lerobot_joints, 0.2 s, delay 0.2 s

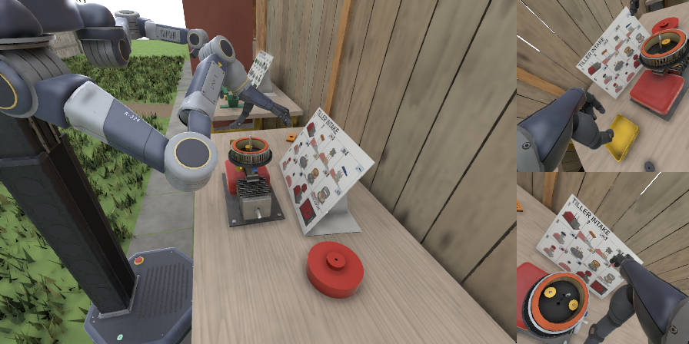R joints 16 65 -62 98 30 -101 56, 526 -38 319, 0 0 -100, 100 0 0, 96, tips 15 -36 106, 21 130 107, 4 130 108, -13 131 104, -30 124 84. L joints 83 101 -94 107 101 -46 -2, 462 310 324, 0 0 -100, -91 42 0, 21, tips 15 -22 124, 15 -72 125, 7 -44 74, -10 -40 66, -22 -39 60. Torso joints 632. Base. Camera 380 -688 606, 18 81 -56, 98 -21 1
{"right_j1.pos": 16.3, "right_j2.pos": 64.7, "right_j3.pos": -61.9, "right_j4.pos": 97.8, "right_j5.pos": 30.2, "right_j6.pos": -101.0, "right_j7.pos": 56.3, "right_grip.pos": 100, "right_thumb_x.pos": 15.4, "right_thumb_y.pos": -36.4, "right_thumb_z.pos": 105.9, "right_index_x.pos": 20.8, "right_index_y.pos": 129.9, "right_index_z.pos": 106.5, "right_middle_x.pos": 3.7, "right_middle_y.pos": 130.4, "right_middle_z.pos": 107.7, "right_ring_x.pos": -12.8, "right_ring_y.pos": 130.9, "right_ring_z.pos": 104.1, "right_little_x.pos": -30.4, "right_little_y.pos": 124.3, "right_little_z.pos": 84.4, "left_j1.pos": 82.8, "left_j2.pos": 101.3, "left_j3.pos": -94.0, "left_j4.pos": 107.0, "left_j5.pos": 100.9, "left_j6.pos": -46.1, "left_j7.pos": -2.3, "left_grip.pos": 22, "left_thumb_x.pos": 15.3, "left_thumb_y.pos": -21.7, "left_thumb_z.pos": 124.1, "left_index_x.pos": 15.2, "left_index_y.pos": -71.9, "left_index_z.pos": 125.0, "left_middle_x.pos": 6.6, "left_middle_y.pos": -43.7, "left_middle_z.pos": 74.1, "left_ring_x.pos": -9.5, "left_ring_y.pos": -40.2, "left_ring_z.pos": 65.7, "left_little_x.pos": -21.6, "left_little_y.pos": -39.0, "left_little_z.pos": 59.6, "t1.pos": 632.3, "forward.pos": 0.0, "left.pos": 0.0, "turn_left.pos": 0.0}

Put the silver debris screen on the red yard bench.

{"right_j1.pos": 9.6, "right_j2.pos": 63.3, "right_j3.pos": -64.8, "right_j4.pos": 96.9, "right_j5.pos": 27.1, "right_j6.pos": -101.9, "right_j7.pos": 62.9, "right_grip.pos": 100, "right_thumb_x.pos": 15.3, "right_thumb_y.pos": -36.5, "right_thumb_z.pos": 106.2, "right_index_x.pos": 20.8, "right_index_y.pos": 129.5, "right_index_z.pos": 106.9, "right_middle_x.pos": 3.7, "right_middle_y.pos": 130.4, "right_middle_z.pos": 107.6, "right_ring_x.pos": -12.7, "right_ring_y.pos": 130.9, "right_ring_z.pos": 104.1, "right_little_x.pos": -30.5, "right_little_y.pos": 124.9, "right_little_z.pos": 83.6, "left_j1.pos": 82.8, "left_j2.pos": 101.4, "left_j3.pos": -93.9, "left_j4.pos": 107.0, "left_j5.pos": 100.9, "left_j6.pos": -46.2, "left_j7.pos": -2.2, "left_grip.pos": 22, "left_thumb_x.pos": 15.4, "left_thumb_y.pos": -21.4, "left_thumb_z.pos": 124.2, "left_index_x.pos": 15.2, "left_index_y.pos": -72.0, "left_index_z.pos": 125.0, "left_middle_x.pos": 6.6, "left_middle_y.pos": -43.7, "left_middle_z.pos": 73.7, "left_ring_x.pos": -9.5, "left_ring_y.pos": -40.2, "left_ring_z.pos": 65.4, "left_little_x.pos": -21.4, "left_little_y.pos": -39.2, "left_little_z.pos": 59.1, "t1.pos": 631.9, "forward.pos": 0.2, "left.pos": 0.0, "turn_left.pos": 0.0}
